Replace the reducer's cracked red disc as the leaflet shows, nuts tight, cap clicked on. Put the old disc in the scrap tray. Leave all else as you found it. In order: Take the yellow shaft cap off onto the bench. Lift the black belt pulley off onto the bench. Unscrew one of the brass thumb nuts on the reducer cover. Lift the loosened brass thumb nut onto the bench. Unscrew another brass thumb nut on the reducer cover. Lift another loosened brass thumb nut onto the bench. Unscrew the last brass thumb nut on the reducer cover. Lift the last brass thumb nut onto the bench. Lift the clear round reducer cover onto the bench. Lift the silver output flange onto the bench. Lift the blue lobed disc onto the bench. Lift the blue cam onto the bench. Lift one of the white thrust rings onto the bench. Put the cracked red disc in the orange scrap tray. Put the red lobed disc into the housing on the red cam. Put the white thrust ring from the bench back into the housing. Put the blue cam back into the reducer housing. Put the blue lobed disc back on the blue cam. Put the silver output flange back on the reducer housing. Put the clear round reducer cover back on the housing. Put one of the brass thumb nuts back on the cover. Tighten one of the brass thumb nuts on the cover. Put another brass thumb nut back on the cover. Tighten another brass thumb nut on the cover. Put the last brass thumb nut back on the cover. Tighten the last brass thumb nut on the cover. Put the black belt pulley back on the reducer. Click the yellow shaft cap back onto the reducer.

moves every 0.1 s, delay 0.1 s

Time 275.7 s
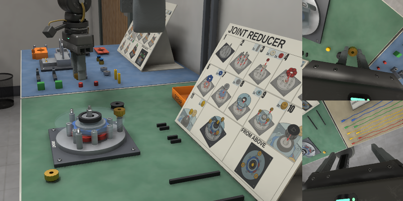C521 R497512325500600500515500401110e444443293 L447577500500600500440500580027e406487541

L502500457499452500500e531495478
L502500457500453500500e532496477
L502500457500453500500e533496473
L502500457499453501500e531497472
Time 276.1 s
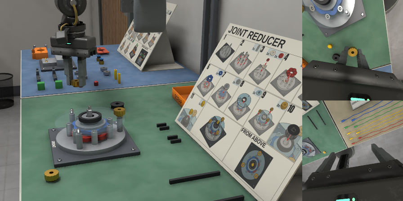C521 R497512325500600500515500401110e444443293 L448577482501600500403500525027e419484532

L502499458499454500500e529497471
L502500461500456500500e528498470
L501501467500462500500e523498474
L501504475499471500500
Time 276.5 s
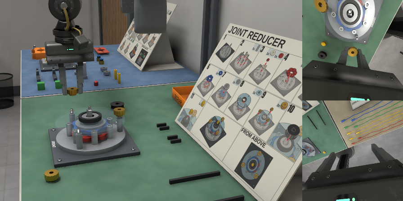C521 R497512325500600500515500401110e444443293 L449577465500600501408500462027e432483519

L501509484499482500500
L500512493500491500500
L500509498500497500500
hold
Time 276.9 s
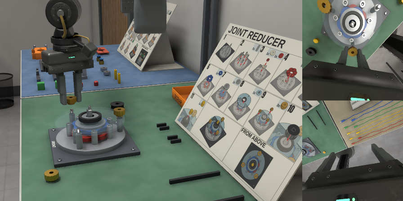C521 R497512325500600500515500401110e444443293 L450580459500600500419500442027e438485513

hold
hold
hold
L500503501
L500506502
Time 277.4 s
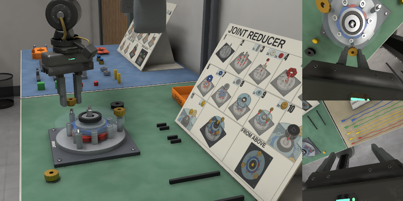C521 R497512325500600500515500401110e444443293 L450581459500600500419500442027e438486513

L499507501
L499506500
L499504500
hold
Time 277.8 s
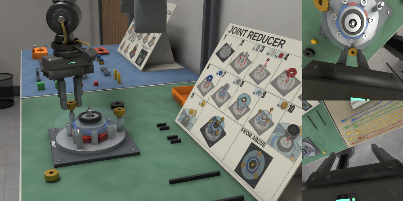C521 R497512325500600500515500401110e444443293 L450583459500600500419500442027e438488513

hold
hold
L500500501500522500500
L500500501500545500500
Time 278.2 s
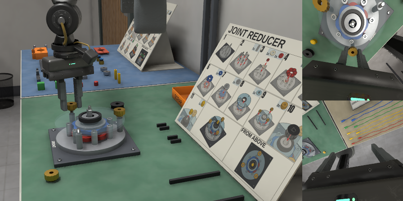C521 R497512325500600500515500401110e444443293 L450584459500600500417500444026e438488513

L500500501500555500500e500497499
L500500501500556500500
L500500501500556500500
L500500501500557500500e500497499
